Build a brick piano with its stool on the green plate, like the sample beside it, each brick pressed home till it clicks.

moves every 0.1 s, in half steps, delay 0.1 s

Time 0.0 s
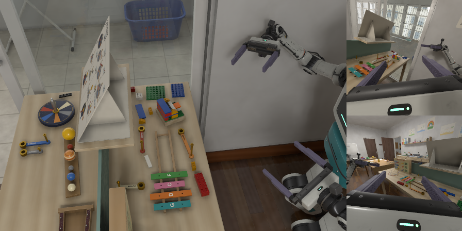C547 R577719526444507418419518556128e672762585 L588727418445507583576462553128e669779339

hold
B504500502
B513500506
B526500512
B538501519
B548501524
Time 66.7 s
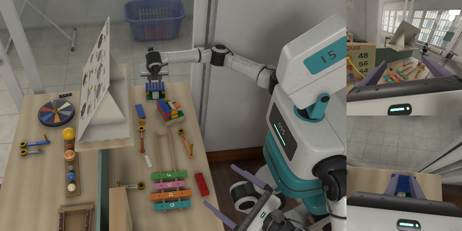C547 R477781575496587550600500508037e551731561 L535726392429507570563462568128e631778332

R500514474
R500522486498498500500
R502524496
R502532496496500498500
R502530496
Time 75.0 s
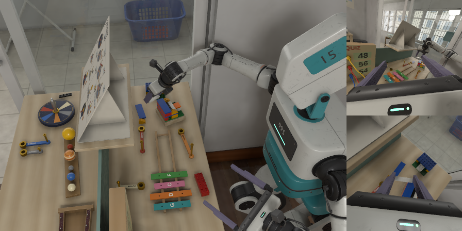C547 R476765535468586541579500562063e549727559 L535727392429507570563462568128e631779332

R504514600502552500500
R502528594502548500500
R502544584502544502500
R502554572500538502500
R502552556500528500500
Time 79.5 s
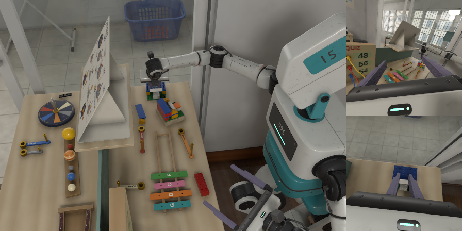C547 R477781567496585552600500508030e550732559 L535727392429507570563462568128e631778332

R502526496498500500500
R500524496496500500500
R500526494
hold
hold
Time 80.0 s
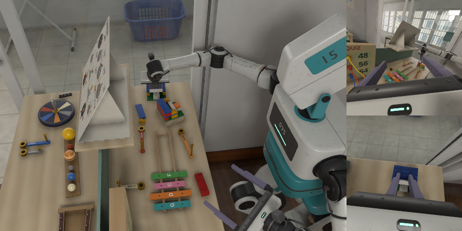C547 R478783567495585552600501508030e550732559 L536726392429507570563462568128e632778332

R500506498498500498500
R500486502500500498500
R500472504
R500468502500500502540
R500482498500500500540
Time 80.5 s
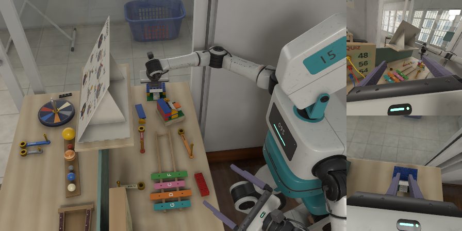C547 R478779567496585553600500508030e550731559 L535727392429507570563462568128e631778332

R500494496502500500540
R502498494502500500538
R504498492504500500500
R502496490506500500500
R502496488506500500500
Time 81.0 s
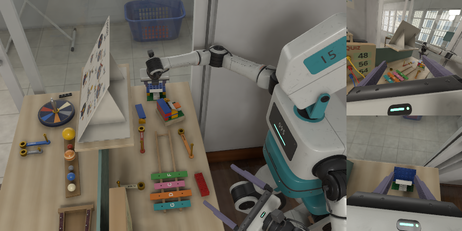C547 R478777565495583555600500509080e549731558 L535727392429507570563462568128e631778332

R504496488504502502500
R504496490504502502500
R502498494504500500500
R500500496
R500500498
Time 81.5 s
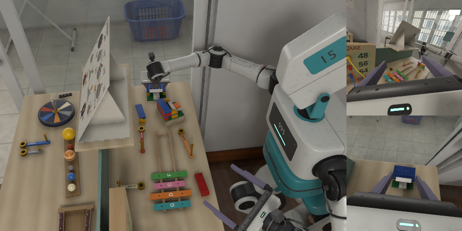C547 R479776563495581558600500508080e548731558 L535727392429507570563462568128e631778332

hold
hold
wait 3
R500510498506500500496
R500520498514500502500e498500496
R500526500516500502500e496500494
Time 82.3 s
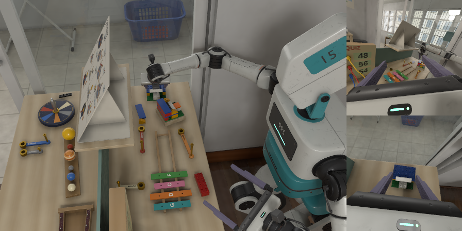C547 R479779562495578562600500508080e548731557 L535727392429507570563462568128e632778332

R500526500512500500500e494502492
R500524500
R500516500
hold
hold
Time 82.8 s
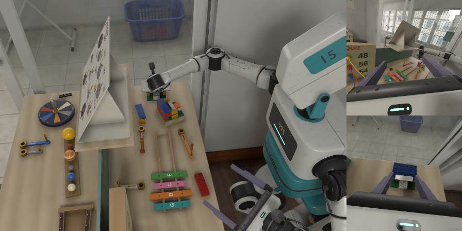C547 R479784562495574567600500508076e547732556 L535727392429507570563462568128e631778332

R500500500500500500460
R500500500500500500460
R500502500500500500460
hold
R500500500500500500460
R500500500500500500490
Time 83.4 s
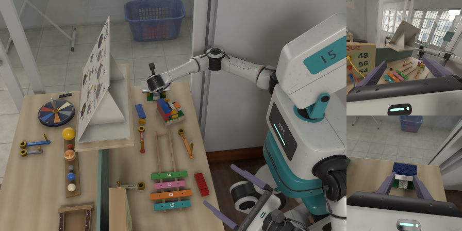C547 R479784562495574567600500508063e547732556 L535727392429507570563462568128e631778332

R500500500500500500490
R500500500500500500490
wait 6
R500486500
R506474500498500500500
R528472500486500500500
R552478504474500498500
R568490512466500496500
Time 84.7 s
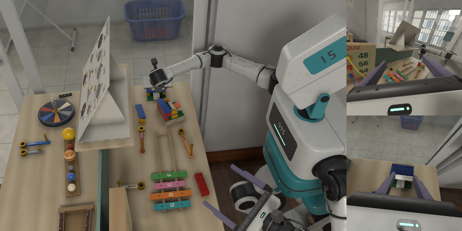C547 R483779562494579561600500508063e549730559 L535727392429507570563462568128e631778332

R574504518464500496500
R574514522464500496500
R568522522466502496500
R550536516470502496500
R532550508476500496500
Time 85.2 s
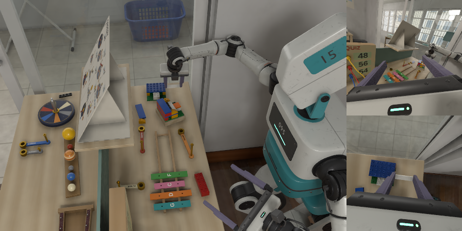C547 R503783568497595531600500508063e572729577 L536727392429507570563462568128e631779332

R518548504484500498500
R510536502490500500500
R504524500
R502516500
R500508500
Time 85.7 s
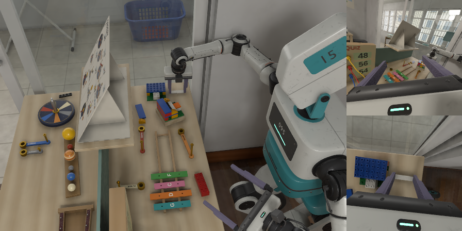C547 R505792568498597522600500508063e577730580 L535727392429507570563462568128e631778332

hold
hold
R500502500500500500510
R500502500500500500507
hold
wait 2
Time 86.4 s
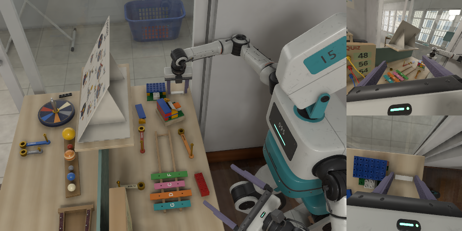C547 R505793568498597522600500508070e577730580 L535727392429507570563462568128e632778332

hold
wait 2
R500458500
R500424500
R498436500500496500500
R498468500502490500468
